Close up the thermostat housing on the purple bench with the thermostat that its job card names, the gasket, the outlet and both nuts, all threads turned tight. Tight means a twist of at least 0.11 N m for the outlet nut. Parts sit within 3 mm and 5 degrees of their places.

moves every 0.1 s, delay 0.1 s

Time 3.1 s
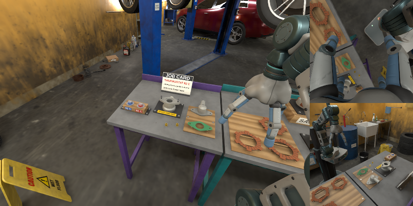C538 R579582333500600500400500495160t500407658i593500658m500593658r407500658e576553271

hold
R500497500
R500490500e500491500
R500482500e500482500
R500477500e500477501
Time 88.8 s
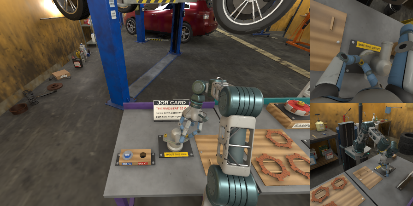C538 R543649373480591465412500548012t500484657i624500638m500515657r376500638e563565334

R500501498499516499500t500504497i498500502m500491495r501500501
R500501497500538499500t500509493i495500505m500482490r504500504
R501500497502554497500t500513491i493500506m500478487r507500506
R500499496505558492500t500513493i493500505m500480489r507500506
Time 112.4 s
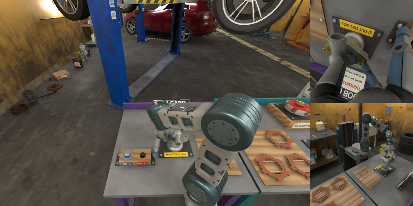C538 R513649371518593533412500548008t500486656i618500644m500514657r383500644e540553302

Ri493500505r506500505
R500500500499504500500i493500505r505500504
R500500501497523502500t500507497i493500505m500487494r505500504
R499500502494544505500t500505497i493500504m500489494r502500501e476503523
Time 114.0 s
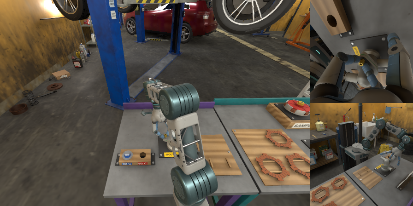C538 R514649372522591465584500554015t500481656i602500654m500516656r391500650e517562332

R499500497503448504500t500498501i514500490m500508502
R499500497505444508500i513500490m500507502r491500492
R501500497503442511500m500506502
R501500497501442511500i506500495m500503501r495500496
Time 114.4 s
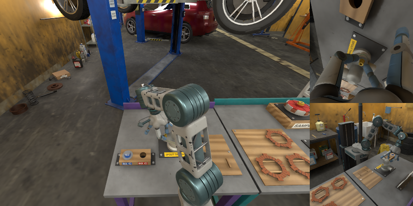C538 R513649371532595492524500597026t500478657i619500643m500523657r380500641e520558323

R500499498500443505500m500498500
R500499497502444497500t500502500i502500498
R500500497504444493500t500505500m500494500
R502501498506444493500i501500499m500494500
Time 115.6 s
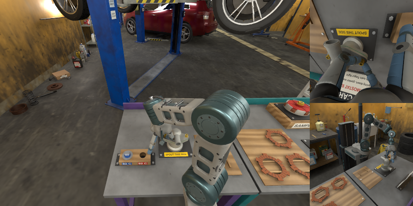C538 R514649371524595521435500576009t500486657i622500640m500514657r378500640e536553306

R500500503498558503500i492500506r507500505e481507526
R499500503500557496500i493500506r507500505
R499500503499556490500i493500505r507500505
R500501504497556488500t500512494i494500504m500483490r506500504
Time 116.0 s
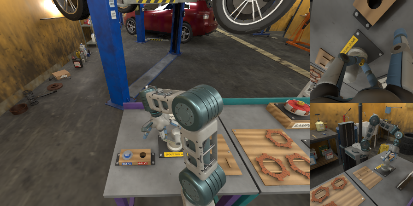C538 R513649371530595495514501599007t500487656i613500647m500514656r386500647e526556317

R500501504496556491500t500505497i499500500m500492496r501500500
R502501503498555496500t500499500i504500497m500501500r496500497
R502500502499540499500t500498500m500503500
R501500500500518500500t500496500m500505500
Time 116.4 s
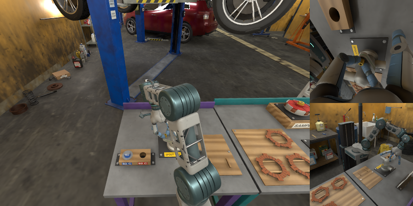C538 R513649372524591467581500559010t500485657i612500648m500514656r388500647e517562331

R500500499501491500500
R499500499501468501500
R499500498501453502500m500503501
R499500497503446506500
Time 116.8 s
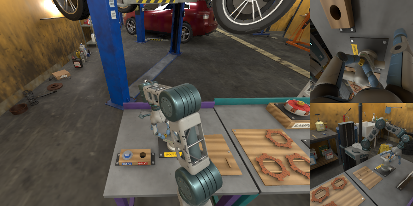C538 R513649372527592471573500568017t500482657i614500646m500518656r386500646e517562331

R500499496504443510500
R502499496502443512500m500503501
R501500497500444508500t500499500i503500498r497500498
R500500498501444500500t500498500i506500495r494500495
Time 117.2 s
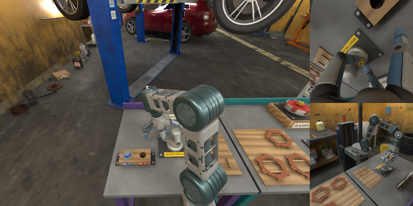C538 R514649371527596502490500600019t500482657i614500646m500520657r385500646e526556317

R500500497503443495500t500503501i509500492m500496501r491500493
R501500497506443493500t500503501
R502501498506452494500t500503501m500496500
R501501499504474497500t500499501m500494500
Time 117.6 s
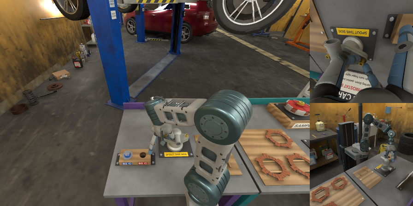C538 R513648371521594528420499560014t500484657i623500639m500518658r377500639e537553306

R500501500501492499500m500494500
Rt500502499m500496498
R501501501498510501500t500509496i497500503m500490494r502500502
R500501502496532504500t500514492i495500505m500482488r506500505
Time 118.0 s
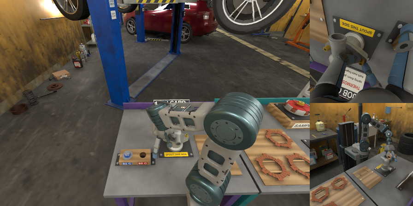C538 R513648371518593533412500548011t500485657i624500638m500515658r376500638e541553303

R499500503494549506500t500512493i493500506m500481488r507500506
R499500503494556507500t500512493i493500505m500479487r507500506
R500500504496557505500i493500505r507500505
R500500503499557499500i493500505m500481489r507500505
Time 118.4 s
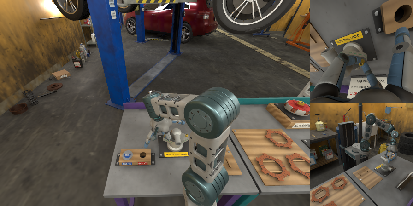C538 R513649371525596510464500593007t500487656i616500645m500513656r383500645e532554310

R500500503500557492500i493500505r507500505
R500500503498557488500i493500505r507500505
R500501503496557489500t500508496i497500502m500488494r503500502e475521541
R501501503497555494500t500501499i503500498m500498499r498500498
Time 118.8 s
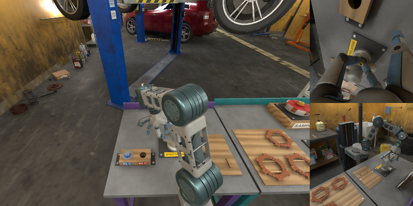C538 R513649371533593482546501589007t500487656i608500650m500513656r392500651e520559323

R503500502499547498500t500498500m500502500r495500497
R502500501500527500500t500497500i504500497m500504500
R501500500500509500500t500497500m500505500
hold
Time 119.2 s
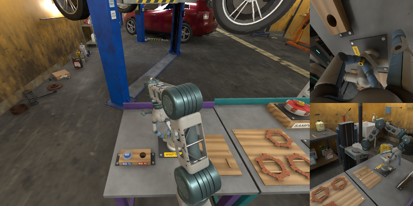C538 R513649372521591465586500551013t500483656i612500648m500516656r387500648e519562332

R500500500r499500499
Rm500501500
hold
R499500500500494501500r499500499
R498500499500476501500
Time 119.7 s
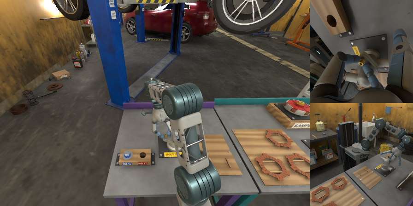C538 R514649372522591465585500552018t500482657i613500647m500518656r386500647e519562332

R498500498501458501500
R499500497503448504500
R501499496504444509500
R502499496503443511500m500501501
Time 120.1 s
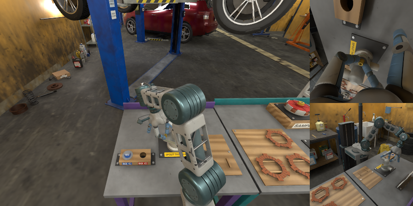C538 R513649372533593485539501592017t500482657i613500647m500518656r386500647e520561327

R502499497501444510500i502500499r498500498
R500500498501444503500t500498500i507500495m500502501r496500497
R500500497502443496500t500503501i511500491m500497501r490500492
R500500497505443493500t500503501
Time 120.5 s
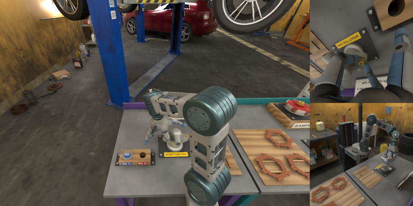C538 R513649371525596512458499591019t500481656i617500644m500519657r383500645e532555313

R501501497506446493500t500503501m500496500
R502501498504465495500t500499501m500495500
R501501500502487498500m500495500
Rt500504498i499500501m500493496
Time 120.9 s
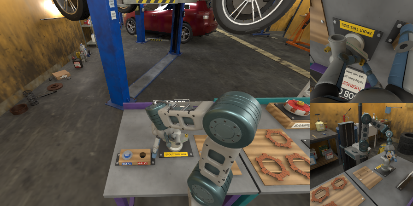C538 R513649371518593533412500548012t500484657i624500638m500516658r376500638e541553304

R501501501500503501500t500510495i496500504m500486491r503500503
R501501502497522503500t500515492i493500505m500479486r507500506
R499500503494543505500t500511494i493500506m500482489r507500506
R499500503494555507500t500511494i493500505m500480488r507500506
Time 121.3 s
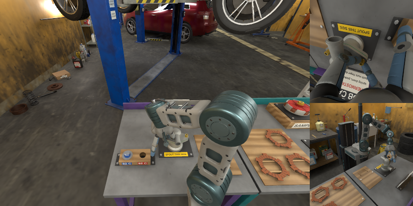C538 R513649371522594526424499565008t500487656i619500642m500514656r380500642e539553305

R500500503496557507500i493500505m500480488r507500505
R500500503498557502500i493500505r507500505
R499500503499557495500i493500505r507500505
R499500503499557489500i493500505r507500505
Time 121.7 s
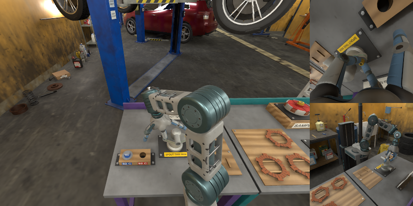C538 R513649371527596500497501600008t500487656i611500648m500513656r388500648e529555315

R500501504497556488500t500510495i495500503m500484491r505500503
R501501503496556492500t500504498i501500499m500494497r500500499
R502500503498553497500t500499500i504500497m500501500r496500497
R502500501500535499500t500497500m500503500r495500497
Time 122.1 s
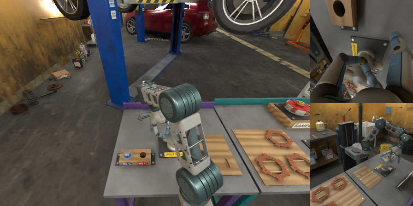C538 R513649372528591470572500569009t500486656i607500650m500514656r393500651e517562330

R501500500t500496500m500505500e508499502
R499500499500487500500m500504500e503501498
R499500499500466501500
R498500498502453503500
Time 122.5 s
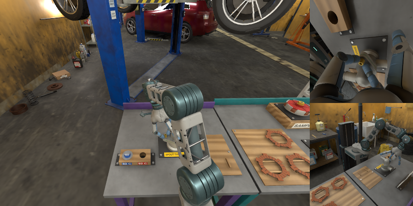C538 R513649372526591469577500564017t500482657i610500648m500518656r389500649e519563332

R499500496504446507500
R502499496504443511500
R502499497502443511500m500502501
R500499497500444507500t500499500i505500497r495500496
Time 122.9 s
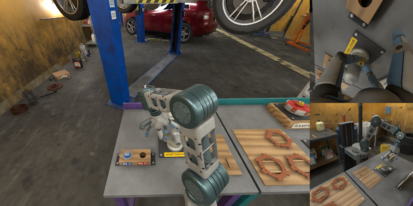C538 R514649371529596497509500600018t500481657i611500648m500518656r389500649e525558321

R499500497501443499500t500498500i508500494m500502501r492500493
R500500497504443494500t500503501i513500490m500497501r488500490
R501500497506444493500t500503501
R502501498505454494500t500503501i506500495m500496501
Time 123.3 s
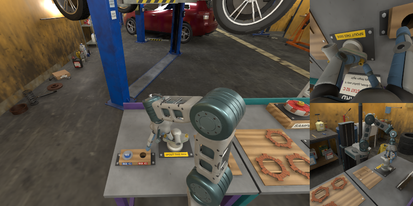C538 R513649371523595523432499573017t500482657i620500641m500518657r379500641e536554309

R502501499503476497500t500502500m500495500
Rt500499500m500499499
R500501501500500500500t500504498i498500502m500491495r501500501
R500501501498511501500t500510495i493500506m500484491r505500504
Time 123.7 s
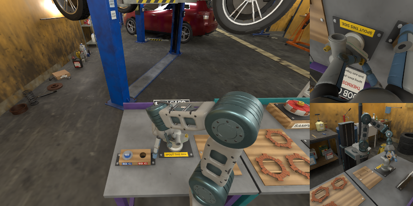C538 R513649371518593533412500548012t500484657i624500638m500516658r376500638e542553304

R500500502496533504500t500514492m500479487r507500506
R499500503494551506500t500511494i493500506m500481489r507500506
R500500503494557508500t500511493i493500505m500480488r507500505
R500500503497557505500t500511494i493500505m500481489r507500505
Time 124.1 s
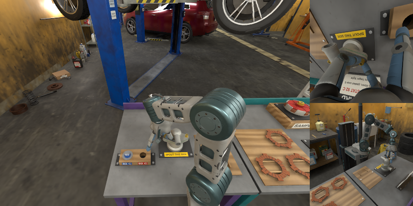C538 R513649371525596515448500585008t500487656i617500645m500514656r383500644e535554309

R500500503500557498500i493500505r507500505
R499500503499557491500i493500505r507500505
R499500504497556488500i493500505r507500505
R500501504496555490500t500507497i498500501m500489495r502500501
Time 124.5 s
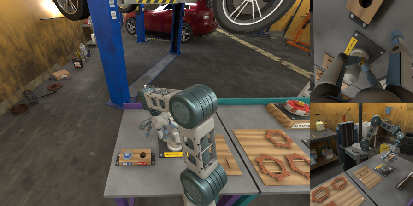C538 R513649371532594489529501596008t500486656i608500651m500513656r391500650e524557320

R501501503498554494500t500501500i503500497m500499500r497500497e497514528
R502500502499546498500t500498500m500502500r495500497
R502500500500526500500t500496500i504500497m500504500
R500500499500502501500t500497499i502500498m500504500r498500499
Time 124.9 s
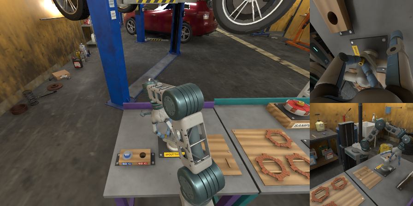C538 R513649372522591465585500553012t500484657i610500650m500515656r389500649e520563332

R499500499500477501500t500499499i501500499
R499500499500460501500m500502500
R499500497503450504500
R499500496505444509500m500502500
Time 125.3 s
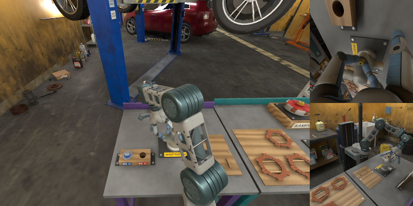C538 R513649372531592476560501580016t500482656i611500649m500517656r388500648e519563331

R502499496504442511500
R502499497501443510500i501500499r498500498
R500500498500444504500t500498501i507500495m500502501r495500496
R499500497502443497500t500500502i513500490m500500502r488500490
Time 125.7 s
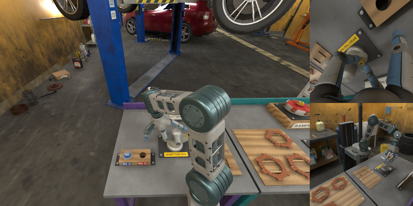C538 R514649371526596505480500598018t500482656i612500648m500519656r387500648e530556316

R500500497505443493500t500502501m500498501
R502501497506445493500t500502501m500496500
R502501499505463495500t500503501m500495500
R501500500502485498500t500498501m500495500
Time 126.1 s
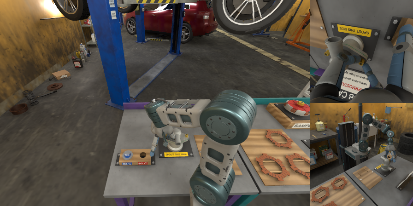C538 R513649371519593531416500554014t500484657i623500639m500517657r377500639e540553306

Rt500500499m500497499
R500501501500502500500t500506496i498500502m500490494r502500502
R500501501498519502500t500513493i495500505m500483489r506500505
R499500502495541505500t500510495i493500506m500485491r507500506
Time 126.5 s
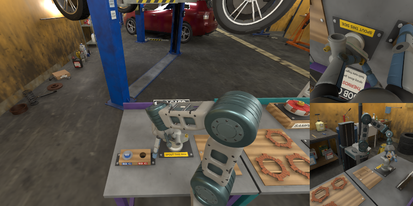C538 R513649371519593532414500551010t500486656i623500639m500515657r377500639e542553304

R499500503494554507500t500505497i493500506m500489494r507500506
R500499503495557508500t500507497i493500506m500488494r507500505
R500499503498557503500t500509496i493500505m500486493r507500505
R500500503500557496500t500510495m500484491r507500505
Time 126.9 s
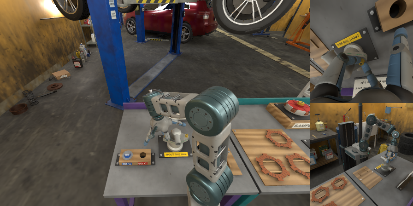C538 R513649371525597507474500597009t500486656i614500646m500514656r386500646e533555312

R499501503499557490500t500511494i496500503m500482489r507500505
R500501504496557487500t500510495i496500503m500485491
R500501503496554491500t500504498i499500501m500494497r500500499
R501500503498551496500t500499500i502500499m500501500r496500497e506509522
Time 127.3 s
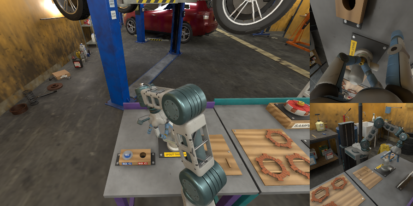C538 R513649372532592478555501583008t500486656i609500650m500513656r393500651e520561326

R502500501500538499500t500497500m500503500
R502500501500519500500t500496500m500504500
hold
hold
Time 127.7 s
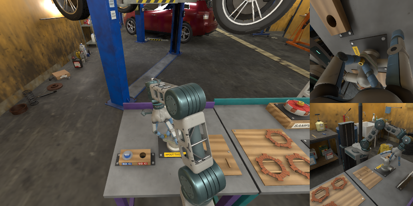C538 R513649372521591465586499551015t500483656i611500649m500517656r389500649e522563333

Rt500498501i505500496m500502501r494500496
Rt500498501m500502501r491500493
Rt500498501i506500496m500503501
R500500499500490500500i505500495r495500496
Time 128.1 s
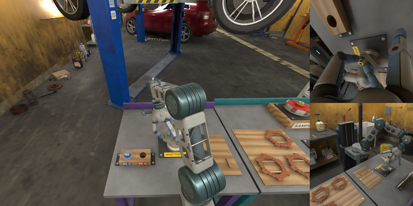C538 R513649372521591465586500551019t500480657i615500646m500519657r383500644e522563333

R499501499500472500500i505500496m500503501
R498501498501458501500
R498500497503449505500
R500500497504445510500m500503501
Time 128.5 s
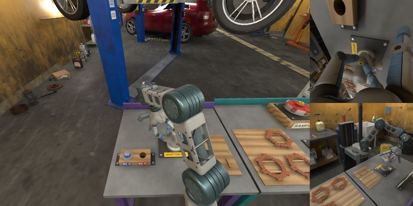C538 R513649371532592478556500583021t500480657i620500642m500520657r380500641e520563330

R502500497503443512500
R502500497501443510500i501500499r499500499
R500499497501443502500t500499500i502500498m500500501r498500498
R499499497503444495500t500504500i504500496m500495500r497500497
